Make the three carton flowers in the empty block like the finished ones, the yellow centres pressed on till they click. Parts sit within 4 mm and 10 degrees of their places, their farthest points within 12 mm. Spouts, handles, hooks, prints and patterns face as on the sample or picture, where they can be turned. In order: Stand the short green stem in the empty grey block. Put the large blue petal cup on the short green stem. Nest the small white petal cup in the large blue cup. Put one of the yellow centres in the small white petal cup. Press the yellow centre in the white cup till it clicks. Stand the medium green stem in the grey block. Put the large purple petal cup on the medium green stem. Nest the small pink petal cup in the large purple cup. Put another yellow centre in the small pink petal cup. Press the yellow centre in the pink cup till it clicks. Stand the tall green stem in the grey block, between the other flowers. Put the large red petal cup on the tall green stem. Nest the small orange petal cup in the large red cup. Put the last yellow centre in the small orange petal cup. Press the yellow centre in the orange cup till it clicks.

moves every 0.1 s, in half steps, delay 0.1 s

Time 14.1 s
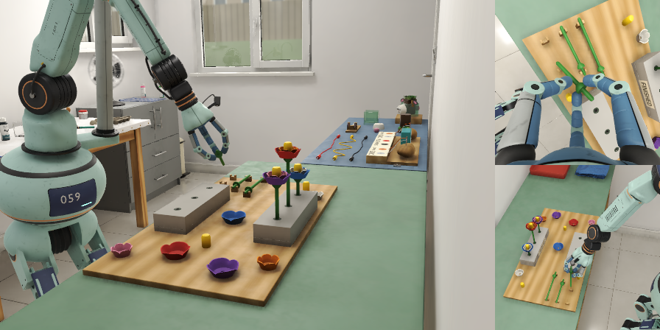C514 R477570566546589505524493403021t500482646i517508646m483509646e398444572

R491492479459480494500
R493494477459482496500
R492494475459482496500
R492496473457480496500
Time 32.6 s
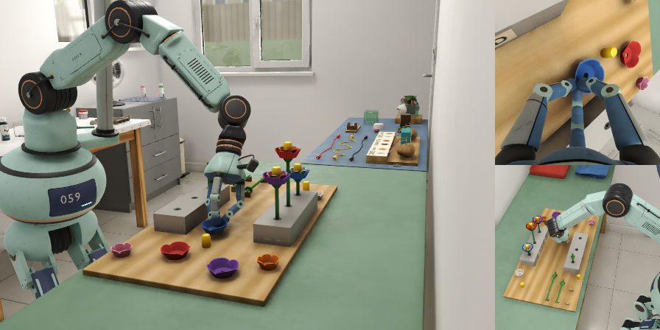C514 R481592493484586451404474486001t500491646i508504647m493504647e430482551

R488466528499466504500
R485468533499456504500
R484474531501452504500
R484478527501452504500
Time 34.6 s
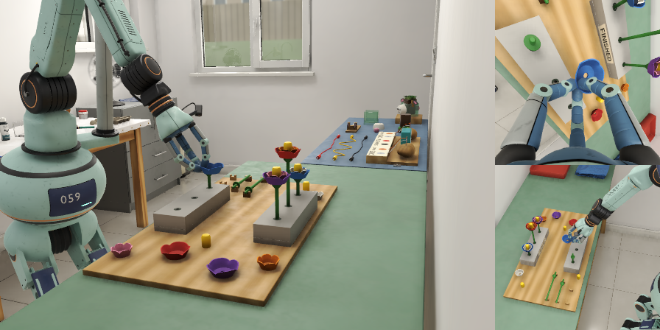C514 R470567519551586489525473407001t500491646i508505647m493503647e394445559

R497488523500454500500
R498488525500458500500
R500488528500464502500
R500488530500474502500
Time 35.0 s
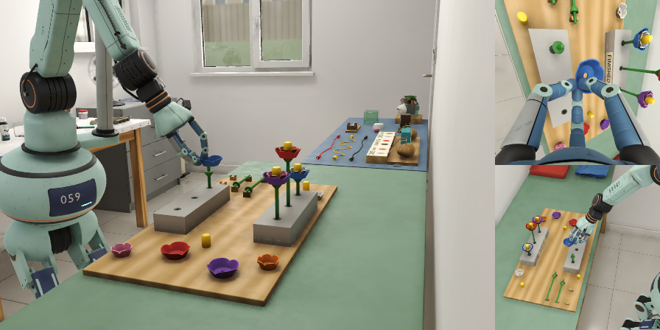C514 R469565525551586507555474421001t500491646i508505647m493503647e392445558

R498490529500484500500
R499496518502492500500
hold
hold
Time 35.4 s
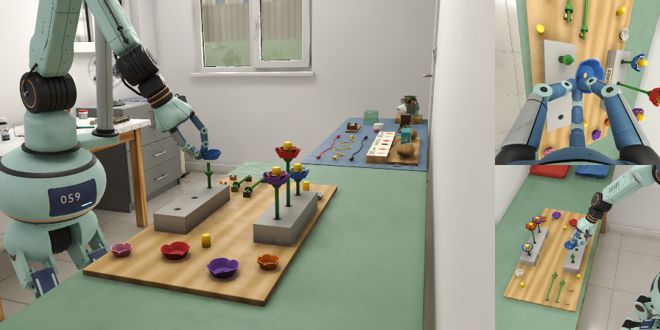C514 R469563531549586514566474429001t500491646i508505647m493503647e392444559

R500500500500500500500
hold
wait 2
R494504515498500498500
R490508530
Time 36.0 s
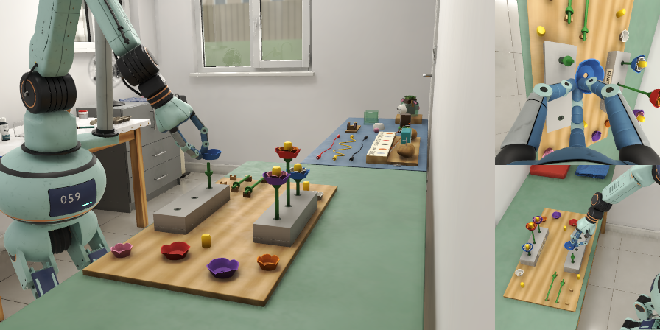C514 R469563531549586515566475429001t500491646i508505647m493503647e392444559

R490508530
R491508523500500498500
R494508515
R497506508
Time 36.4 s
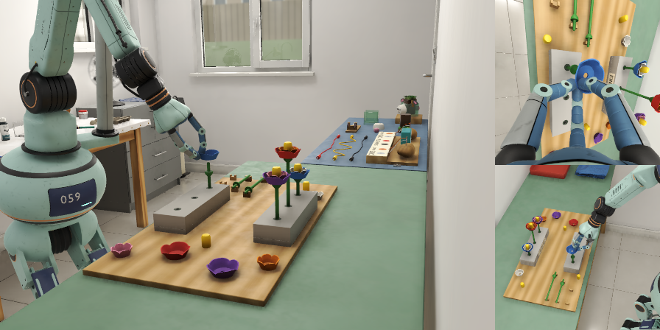C514 R467564537550586514566473430001t500491646i508505647m493503647e390443561

R501504504
R500504500
R500506498
R500508500
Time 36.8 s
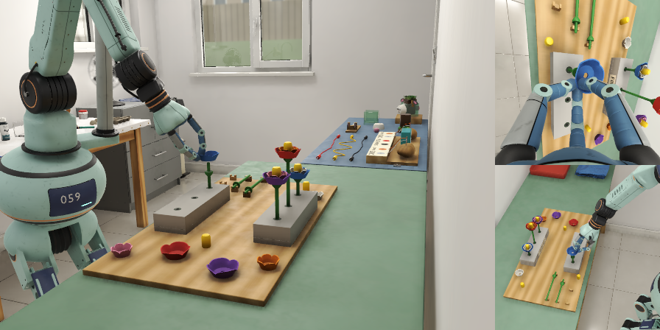C514 R466565538550585514566473430001t500491646i508505647m493503647e391443561

R500512500
R500514500
R500514500
R500514500i495497498m505499498
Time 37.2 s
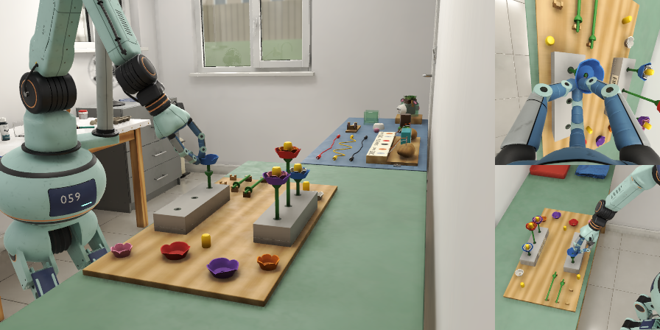C514 R466568538550586514566473430001t500491646i508505647m493503647e392444560

R500516500
R500516498
R500514498
R500512500
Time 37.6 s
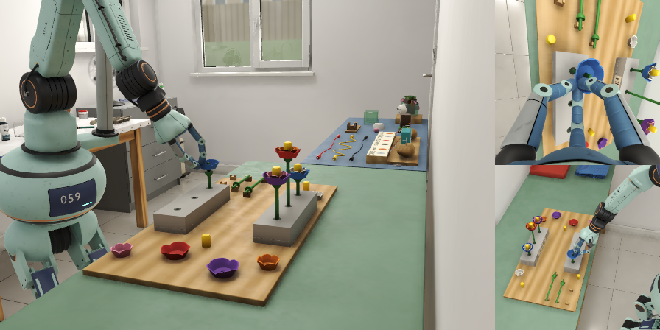C514 R466571538550586514566473430001t500491646i508504647m493504647e394446559

R500508502
hold
R500500500
hold
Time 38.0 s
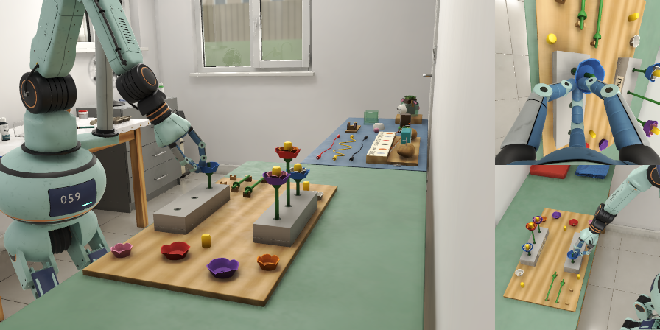C514 R466573538550586514566473430001t500491646i508504647m493504647e395447558

hold
Rt500501500i498499499m502499499
R498502500t500499500i499500500m501500500
R498502498t500498500i502501500m498501500
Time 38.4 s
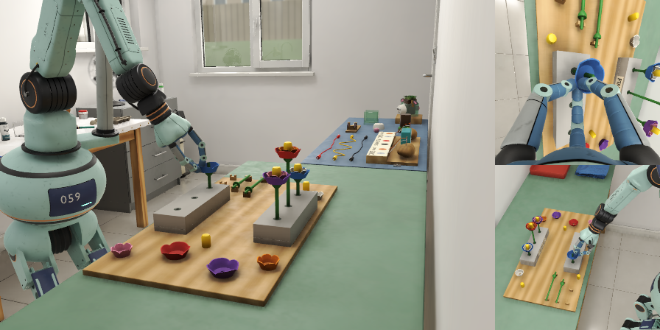C514 R466573538550586514566473430001t500491646i508504647m493504647e395447558

Rt500496500i504502500m496502500
Rt500495500i504502500m496503500
Rt500497500i504502500m496503500
Ri502501500
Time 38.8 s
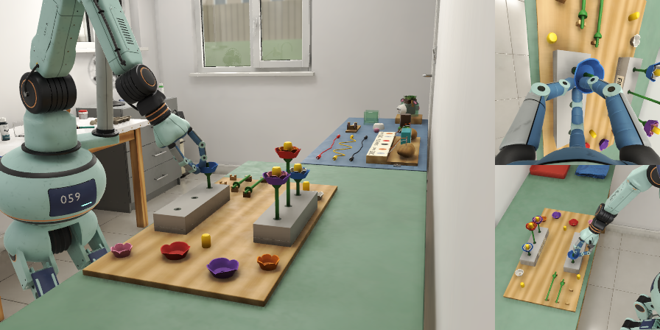C514 R466573537550586514566473430008t500487647i511506647m490505647e395447558

hold
Ri500500499
hold
hold
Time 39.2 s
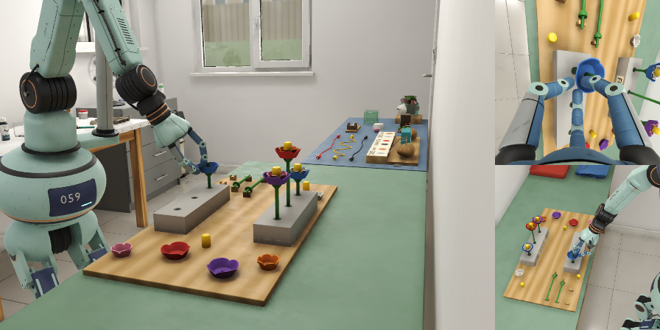C514 R466573537550586514566473430012t500486647i513507647m488507647e395447558

hold
hold
R490478497t500497500i502502500m498501500
R483458496
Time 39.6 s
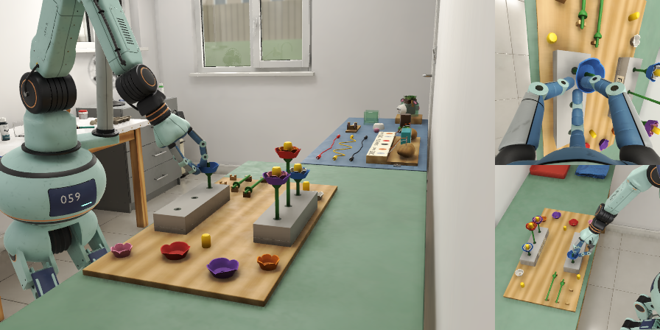C514 R466573537550586514566473430012t500486647i513507646m487507647e395447558

R488464498
R500480500500502502500
R520482501500504502500
R541476506500506500500
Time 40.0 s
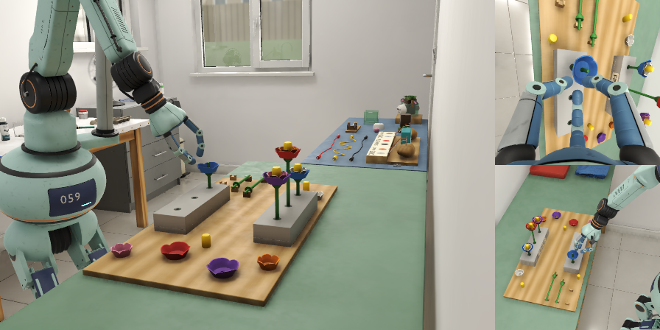C514 R464566537550586513565473429017t500483647i515509646m486508647e390443561

R558472510500512500500
R566474511500518502500
R570482512501522504500
R568490512500522502500
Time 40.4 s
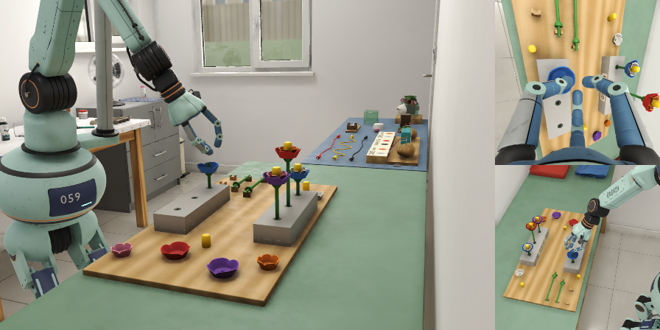C514 R477560539550586508558474423017t500483647i515509646m486508647e392443564

R566498511502522502500
R562504509502520502500
R560512509500520502500
R558518510500520502500
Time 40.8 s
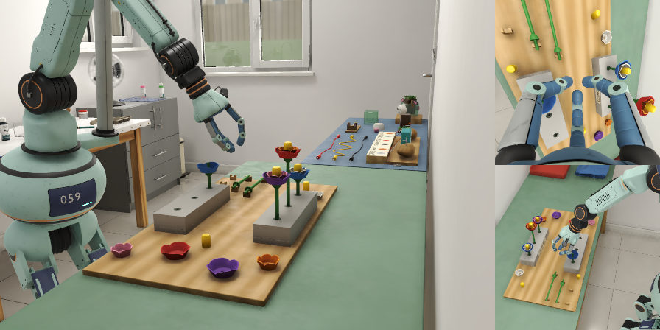C514 R491561541548588501546476415018t500483647i515509646m486508647e399446565

R556522510500520500500
R554522510500518500500
R552522509502518502500
R552522509502518502500
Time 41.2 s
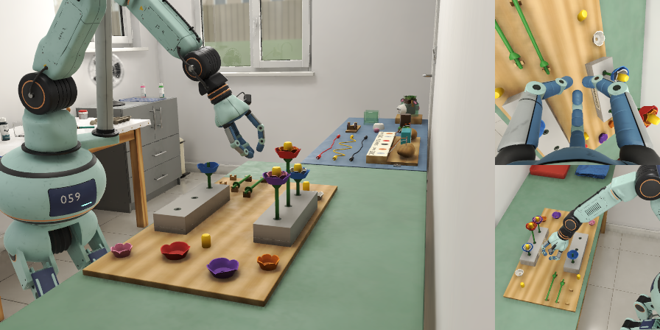C514 R503565543547588495534476409018t500483647i515509646m486508647e409452565

R556524510500520502500
R562526511500522502500
R572528512500524502500
R581532513500526502500
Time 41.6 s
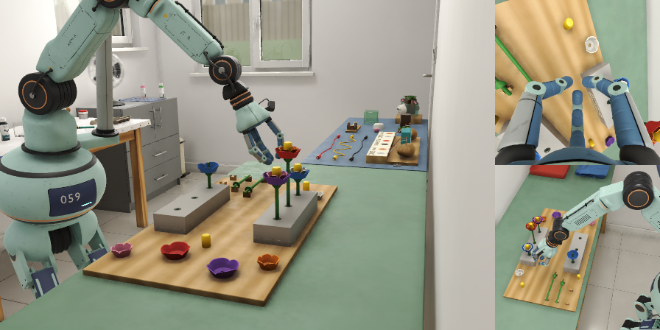C514 R516571545544589489521478405018t500483647i515509646m486508647e419460566

R576540509500522502500
R565544505500514500500
R542538500502508498500
R520526497
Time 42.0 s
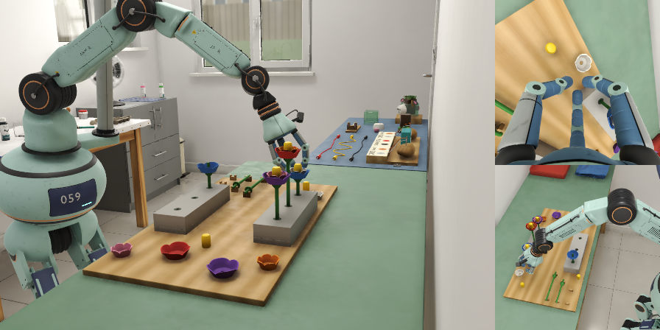C514 R531580547540590483508478403018t500483647i515509646m486508647e432475569

R506512497500500500500
R502504500
hold
hold
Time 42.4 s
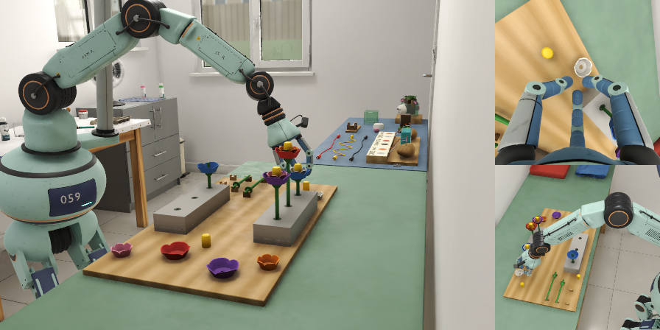C514 R533582546540590483507479403018t500483647i515509646m486508647e435479569

hold
R506518497
R511536494
R515542494
R515538494
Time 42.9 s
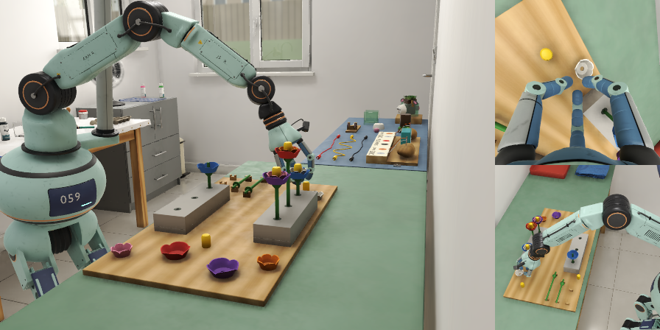C514 R534586546540590483507479403018t500483647i515509646m486508647e437482568

R511530494
R507522495
R506518497
R506516499
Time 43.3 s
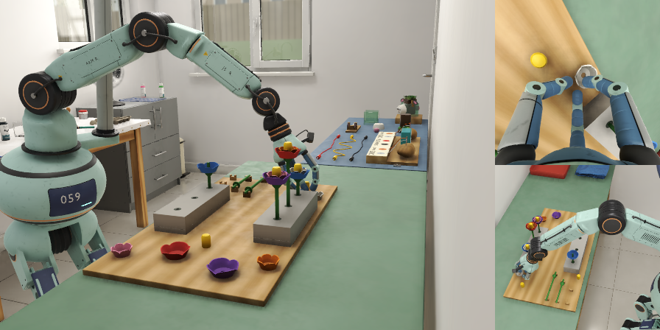C514 R537593544540590483507479403018t500483647i515509646m486508647e440488567

R504510499
hold
hold
Rm499501500
hold
Rt500499501
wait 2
R502504498t500504500i496498500m504497500
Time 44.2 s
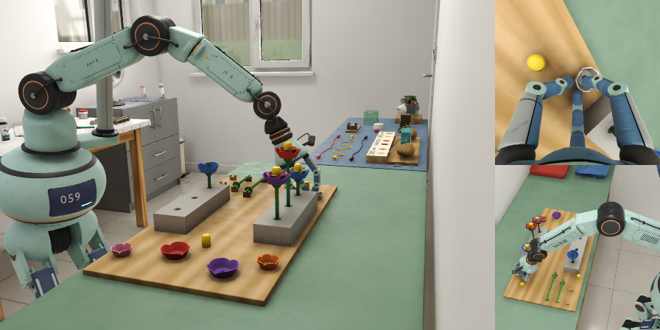C514 R537595544540590483507479403017t500484646i515509646m485509647e440490567

hold
Rt500505500i496498500m504497500
R500504500t500504500i496497500m504497500
Rt500504500i496497500m504497500
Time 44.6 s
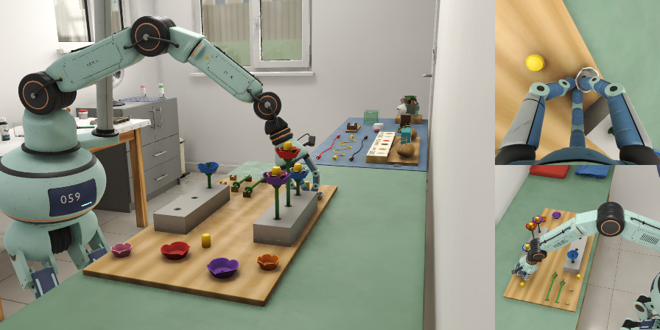C514 R538595544540590483507479403008t500488646i511507646m489506647e441490567

Rt500504500i496497500m504497500
Rt500504500i495497500m505497500
Rt500501499i497499498m502498498
R500502500t500502498i495497496m504497497
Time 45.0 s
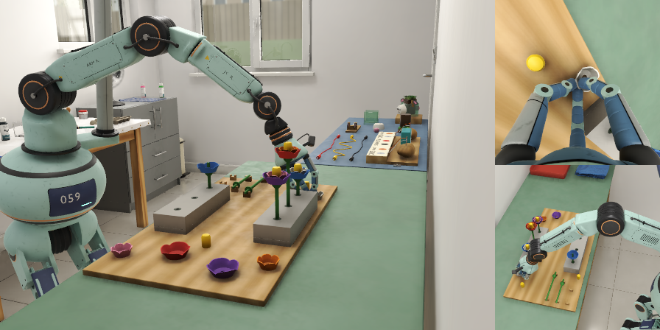C514 R537595544540590483507479403002t500492647i509505648m493505648e441490567

R502492500
R500480500m504498498
R498474500i496498498m504499498
R494476499
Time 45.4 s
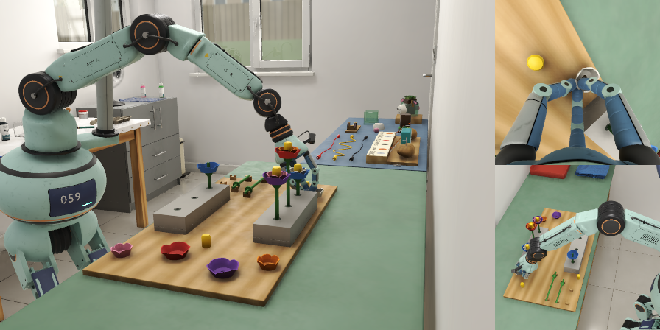C514 R538592544540590483507479403001t500491646i508505646m493504646e440489567

R481472497500502500500
R465468493500504500500
R440460491500506500500
R422454489502510500500
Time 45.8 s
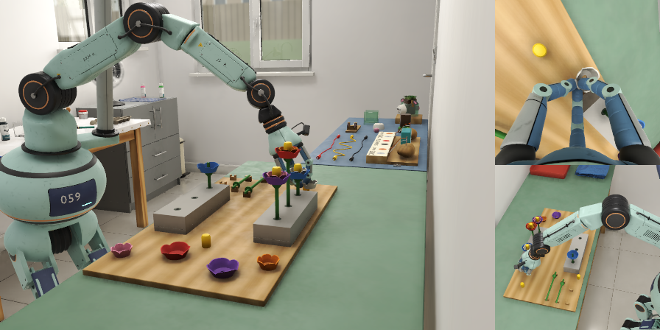C514 R532586543540590482505478402001t500491646i508505646m493504646e437482567

R411452487502514500500
R405454485502514502500
R401454484502514502500
R401458484500516502500
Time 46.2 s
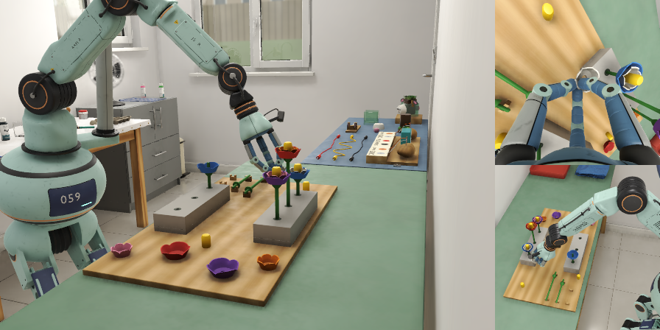C514 R512576540539590480496480402001t500491646i508505646m493504646e424465567

R399464484500516502500
R396468483502516502500
R396472483502516502500
R396476483500516502500
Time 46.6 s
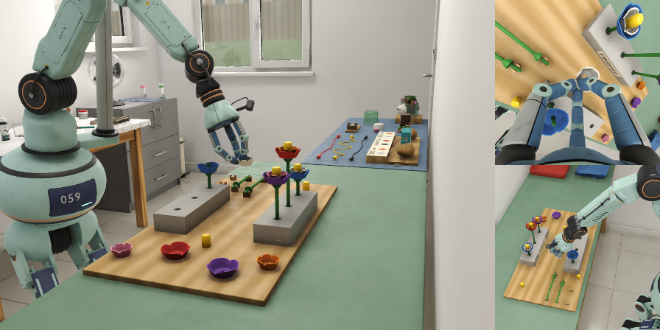C514 R490567536536590476485481403001t500491646i508505646m493504646e408451567

R407480485500512502500
R419484487500508502500
R438490489
R456494492
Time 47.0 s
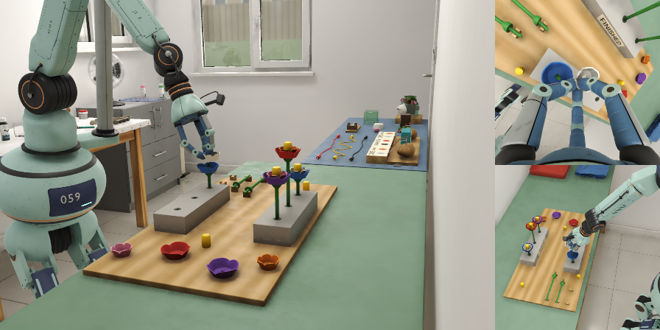C514 R471563533534590474478481404001t500491646i508505646m493504646e394443569

R479498495
R494500499i497497498
hold
hold
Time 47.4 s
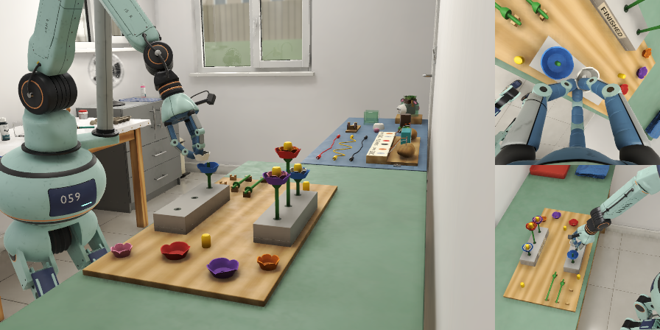C514 R466563533534590474478481404001t500491646i509504646m493504646e390441570

hold
R505502520500500502500
R510506539501500504500
R513510545499500504500
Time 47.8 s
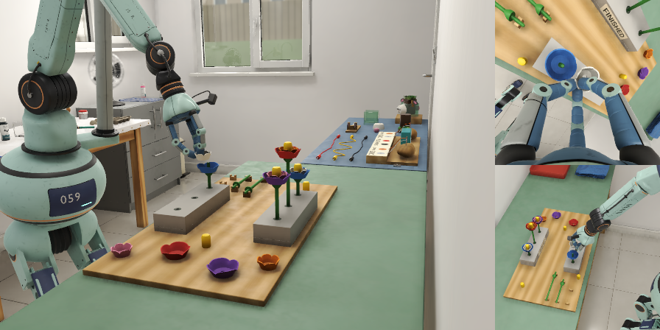C514 R467563535533591474478481404002t500491646i509504646m493504646e391441570

R512510541499500504500
R506510527
R502510516
hold
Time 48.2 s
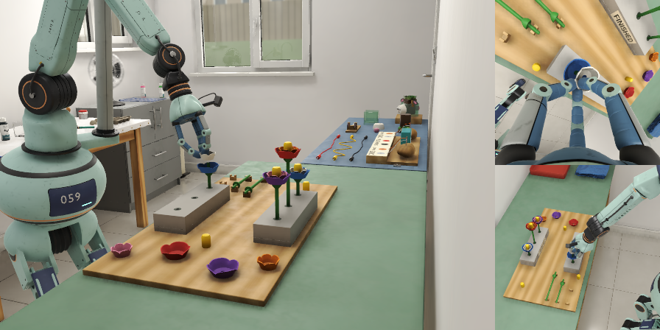C514 R469565543531591473478479405002t500491646i509504646m493504646e393442572

R500504502
R500506500
R500508500
R500512500
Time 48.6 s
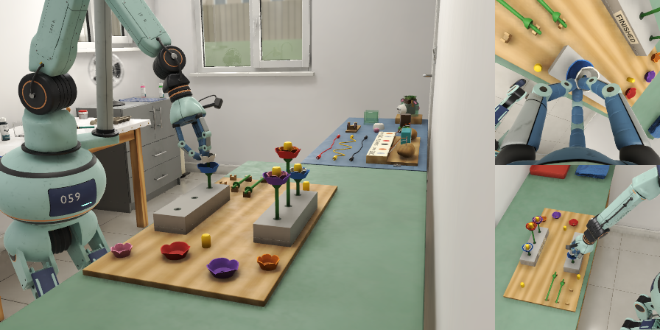C514 R469567543531591473478480405002t500491646i509504646m493504646e394442572

R500514500
R500512500
R500506500
R500504500i496497498m503500499
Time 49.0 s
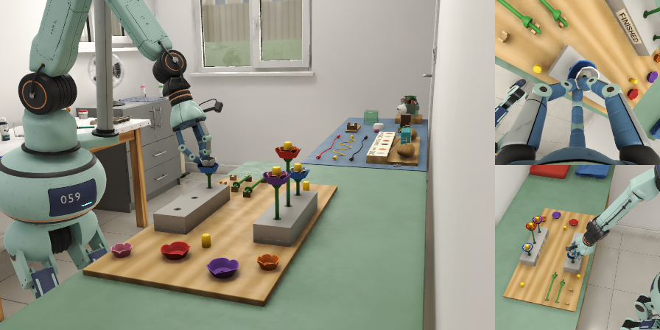C514 R469569543531591474478480405002t500491646i509504646m493504646e396443571

hold
R500500500
hold
hold
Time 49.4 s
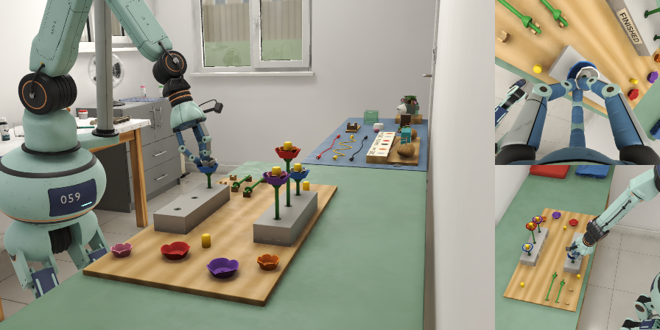C514 R469569543531591474478480405002t500491646i509504646m493504646e397443571

hold
Rt500501499i498499499m501500499
Rt500501500i499500500m501500500
R500498500t500498500i502501500m498501500
Rt500496500i504502500m496502500
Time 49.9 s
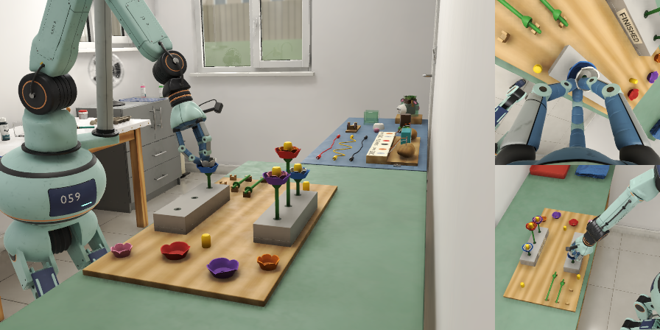C514 R469569543531591474478480405002t500491646i509505647m493504646e397443571

Rt500496500
Ri502501500m496502500
hold
Rt500499500
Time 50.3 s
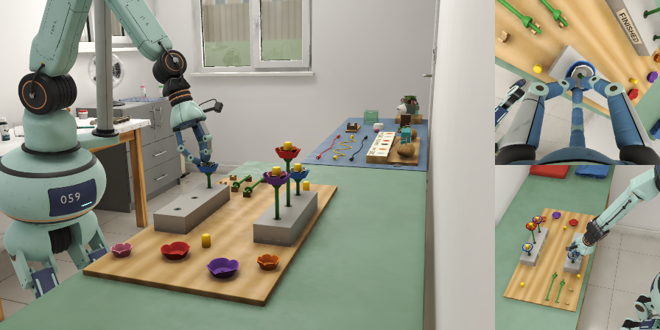C514 R469569543531591474478480405010t500487646i512507647m489506646e396443571

hold
Ri500501500
R498498502t500499501
hold
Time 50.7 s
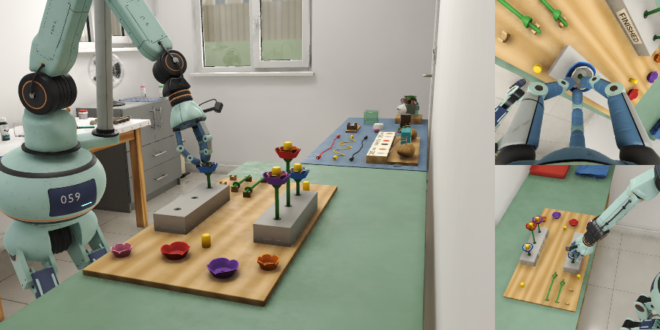C514 R469569543531591474478480405012t500486646i512507647m488507646e396443571

R500500500
hold
hold
hold
